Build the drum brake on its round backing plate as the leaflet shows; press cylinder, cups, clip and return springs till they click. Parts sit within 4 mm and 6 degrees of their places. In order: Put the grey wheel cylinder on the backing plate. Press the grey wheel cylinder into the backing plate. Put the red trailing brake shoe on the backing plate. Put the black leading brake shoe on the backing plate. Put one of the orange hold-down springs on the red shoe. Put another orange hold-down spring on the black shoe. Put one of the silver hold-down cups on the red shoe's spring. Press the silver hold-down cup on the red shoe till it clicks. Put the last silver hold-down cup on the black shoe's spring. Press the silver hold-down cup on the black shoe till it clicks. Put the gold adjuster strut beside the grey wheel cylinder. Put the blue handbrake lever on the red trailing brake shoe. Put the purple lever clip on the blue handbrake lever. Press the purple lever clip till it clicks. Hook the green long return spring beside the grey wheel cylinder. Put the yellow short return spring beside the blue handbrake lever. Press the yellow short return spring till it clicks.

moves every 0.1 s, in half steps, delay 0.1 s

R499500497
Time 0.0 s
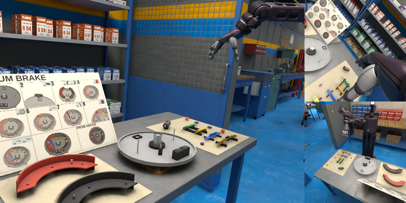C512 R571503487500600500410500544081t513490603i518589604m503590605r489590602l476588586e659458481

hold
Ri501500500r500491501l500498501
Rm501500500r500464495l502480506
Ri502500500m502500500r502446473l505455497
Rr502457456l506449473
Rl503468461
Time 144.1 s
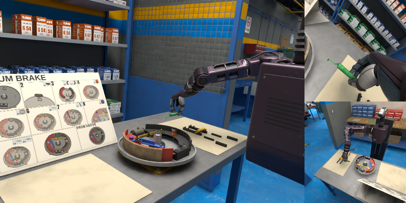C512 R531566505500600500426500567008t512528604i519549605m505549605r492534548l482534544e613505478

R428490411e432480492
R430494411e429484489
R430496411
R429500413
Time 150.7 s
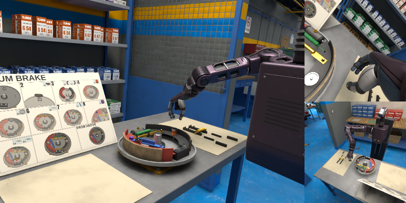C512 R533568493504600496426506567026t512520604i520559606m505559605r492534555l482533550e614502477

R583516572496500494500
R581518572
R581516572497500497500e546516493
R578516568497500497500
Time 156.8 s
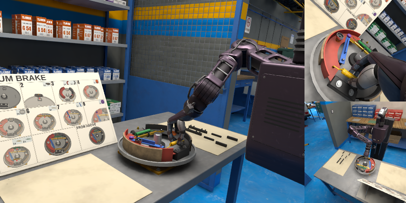C512 R527574439504600491428509569008t512528605i521547606m505549605r491536547l482536543e583497471

R501506498
R499504497
R500502500
hold
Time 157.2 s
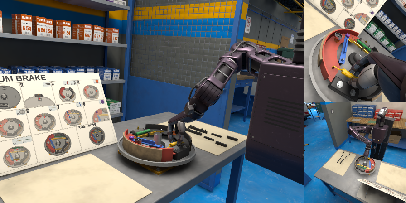C512 R527575439501600491430508571008t512528605i521547606m505549605r491536547l482536543e584499471

R500500500501500498500
R499500497503500499500
R499500497503500497500
R500502496506500496500
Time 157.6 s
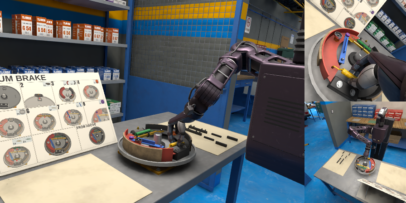C512 R527575439502600491430508571008t512528605i521547606m505549605r491536547l482536543e583499471

R498504495506500496500
R498504495503500497500
R497504497t505517494m500493497
R499502497
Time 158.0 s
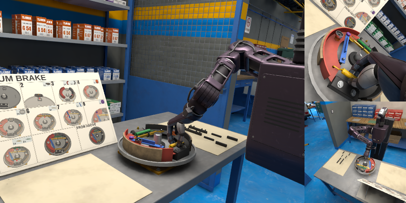C512 R527576439504600494430507571008t512528605i521547606m505549605r491536547l482536543e581498470

hold
hold
hold
Rt503513496i497491497m499495498
Rt501504499i499497499m500498499
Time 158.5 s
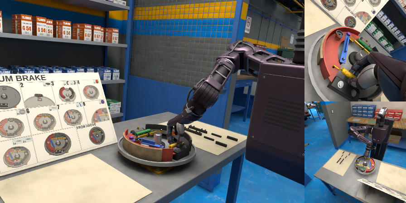C512 R527576439505600494430507571008t513528605i521548606m506549605r491536547l482536543e581499470

Rt500499500i500501500m500501500
Rt500496500i500503500m500503500
Rt500494500i500504499m500504499
Rt500493500i500507499m500505499r500499503l500498502
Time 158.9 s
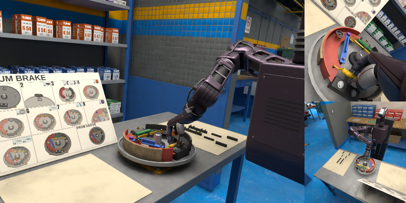C512 R527576439505600494430507571011t513528604i521550606m506552606r491536547l482536543e581499470

Rt500492500i499505499l500499502
Ri499503500m500501501r500498506l500499504
R502498496t499492501i499500500l500499502
R502488496t499492501r500500503l501498503e500480494
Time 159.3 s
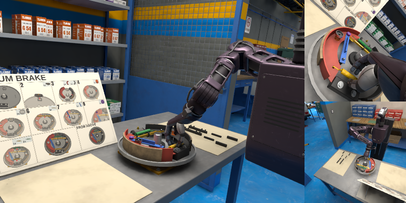C512 R527576439504600494430507571018t513526603i520556605m506556605r491534550l481534545e581499470

R503478493502498501500t499491502r500500502l501499503e500466489
R512478486507492505500t500498501r500500502l501500503e499462487
R522488479511486509500t500504500e499478491
R518502482510488508500r500500501l500500501e496498498
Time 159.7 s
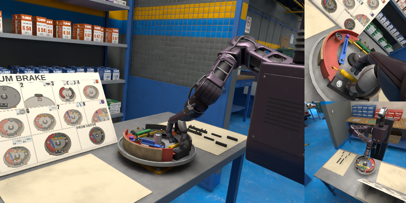C512 R528573438503600496428505569025t512518605i520556605m506555606r491534554l482533549e581493468

R508512490t500504500
R499518497
R498520499
R501526498m500502500
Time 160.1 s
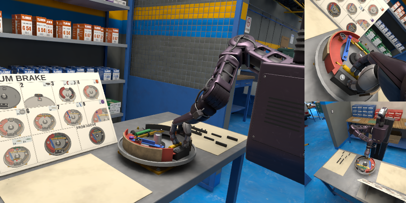C512 R530574436499600501425499566019t512523605i520555605m506554605r491534555l482533550e580494468

R502530496
R502532496m500504501
R503530497i501503502
Rm500506503
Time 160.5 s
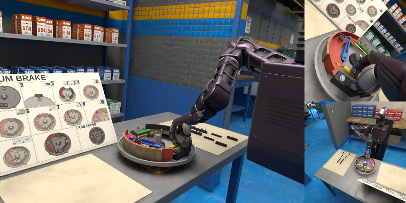C512 R530574437497600502425496566016t513523605i519553603m505552603r491534555l482533550e579495469

Ri501504503m500507503
Ri501505504
R502532496i502506504m500509504
R502534496i502507504m500509504
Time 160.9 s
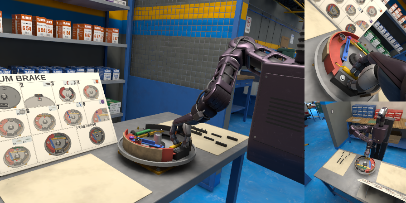C512 R530574437497600502425496566016t513523605i519551604m505552604r491534555l482533550e580495469

R502538496i502509503m500509503
Rm500509503
Ri503510503
R501538498i503511503m501509504
hold
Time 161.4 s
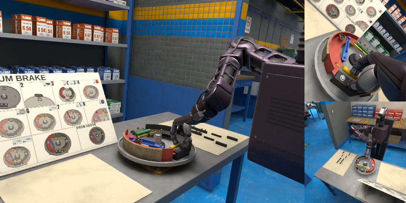C512 R530574436496600502425496566017t513523605i519552605m505554604r491534555l482533550e580495469

R501536498i503512503m501510504
R501520498i503513503
R499500497t500495499i503518502m501515503e503486497
R498468499t500483499i504532499m500529500e516462492
R496434500t500475500i504541494m500537497e531438487
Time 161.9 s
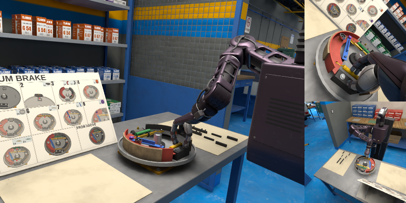C512 R530573436499600501425498566030t512521604i521564607m506563607r491534555l482533550e580494468

R499410497i498516497m499518497e544426483
R502404496i497498500m500501499e549426479
R502408496i497490503m500492501e549436479
R499418497e545448479
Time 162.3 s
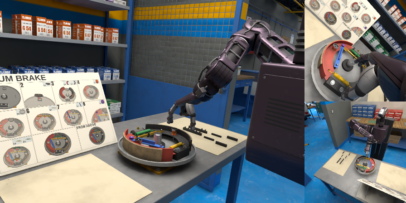C512 R530556436499600500425499566074t512498605i521585604m505585605r491534555l482533550e588481465

R499450497i499497500e527470487
R499482497
R498498499m500499500
hold
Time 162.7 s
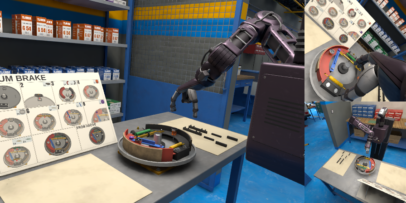C512 R530547436500600500425500566071t512498605i520580605m505581605r491534555l482533550e594474462

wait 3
R498502499
hold
R498502499
hold
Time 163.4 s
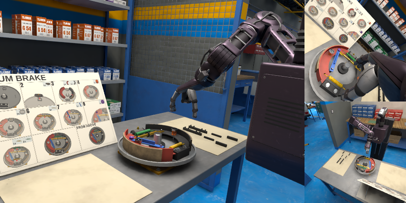C512 R530547437500600500425500566070t512498605i520580605m505581605r491534555l482533550e594474462

hold
hold
R496522498498500499500t500511500i500486500m500488500
R493544501495500496500
R489572506493500491500t500511500i500487500m500488500
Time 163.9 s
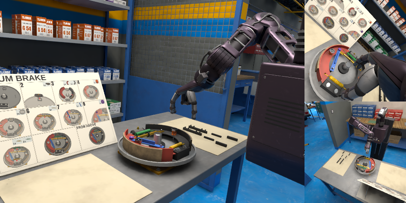C512 R530550437500600499425501566058t513503605i520573605m505574606r491534555l482533550e593475463

R485588509492498488500t500510500i500488500m500488500e459558522
R486588507491498490500t500510500i500488500m500488500e462556519
R491572507492500493500t500510500i500495500m500492500e472548515
R495550502495500496500t500510500i500496500m500494500e481536510
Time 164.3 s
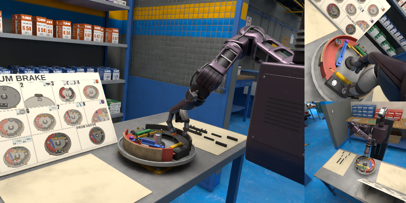C512 R528566439508599493424510565031t513515605i520557605m505560606r491534555l482533550e586485467

R498534499t500504499i500497500m500496499
R499516497t502516495i499489497m499489496r500500498l500500498
Rt501507498i500497499m500496498r501500500l501500500
Rt501516495i499494498m500494498r500500498l500500499
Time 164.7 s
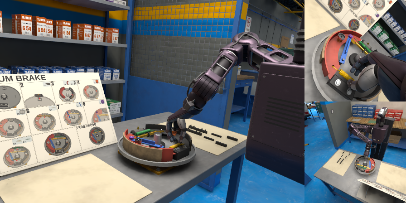C512 R527573439509599492424512564010t513528603i519550604m505551603r492534554l482533549e583491469

Rt499496501i500503501m500503501r500500501l500500501
Rt499492503i501505502m500505503
Ri501506502
Rm500503501
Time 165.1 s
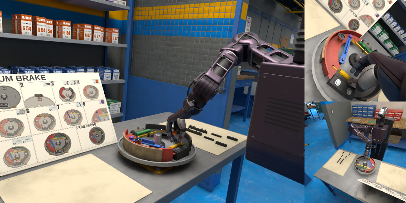C512 R527572439509599492424512564014t513527604i520553605m505553605r492534555l482533550e583491469

hold
hold
R499506497
R499512497
R499514497
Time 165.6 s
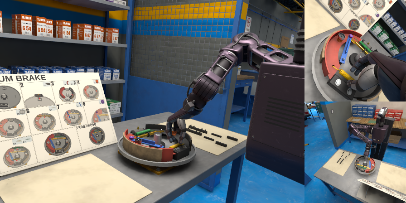C512 R527573439509599492424512564019t513524605i520555605m505555605r492534555l482533550e583491469

R499514497
R501512498
R501508498
R499504497
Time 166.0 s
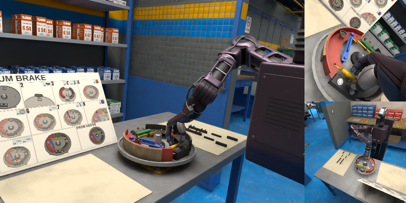C512 R527576439509599492425512564019t513524605i520555605m505555605r492534555l482533550e582494469

hold
Rt500506500i500495500m500495500
hold
Ri500494500m500495500
Rt501508499i500494500m500499500
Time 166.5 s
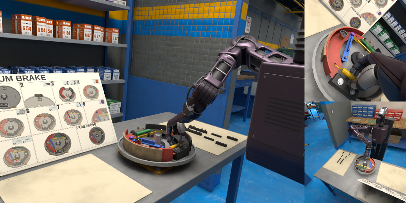C512 R527576439509599492424512564015t512525605i520552606m505552605r492534555l482533550e582494469

Rt501509499i500499499
Rm500500499
Rt500508499i499500499
Rt500509499
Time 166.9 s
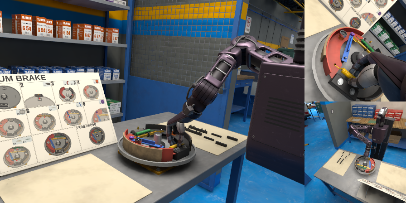C512 R527576439509599492424512564011t512528606i520551606m505552605r492534555l482533550e582494469

Rt501509497i499497499m500497499
Rt502514495i499494498m500494498r500500498l500500498
Rl501500498
Rt501509497i500496499m500496499r500500497
Rm500497499l501501498
hold
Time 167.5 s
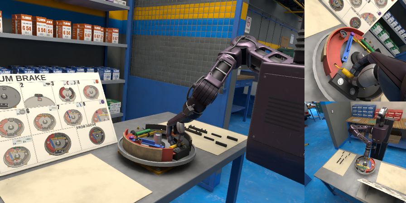C512 R527576439509599492424512564007t512531605i520551605m505551605r492534553l482533548e582494469

Ri499496499r500501499
hold
hold
R498502499
R498500499
R498498499
R499496497
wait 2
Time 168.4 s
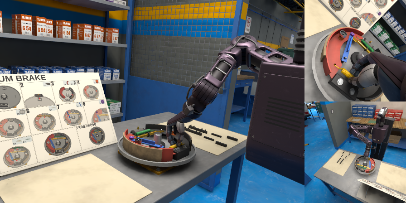C512 R527575439509599492424512564006t512531605i520550605m505550605r492535551l483534547e582494469

hold
R500500500t501504498
Rt500501500i500499500m500499500
Rt500499500i500501500m500501500
Rt500496500i500504500m500504500
Rt500495500i500506500m500506500
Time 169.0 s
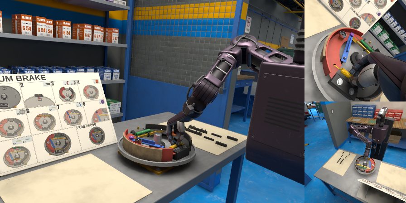C512 R527575439509599492424512564004t513532604i520549605m505549604r492535551l483534547e582494469

R499500497t500491500i500506500r500500502l500500501
Rt500494500i500503500
Rl500500501
R499500497499500497500r500500502l500500501
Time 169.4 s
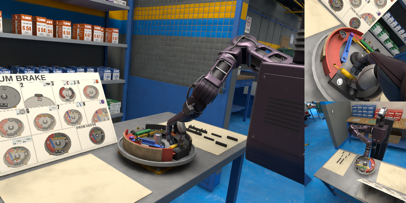C512 R527575439509599492425512564018t513525604i520555605m505555604r492534553l482534547e582494469

R498504499492500488500l500500501
R496506500483500478500m500500501l500500501
R495506502476500473500r500499501l500500501
R495506502476500473500e493498495
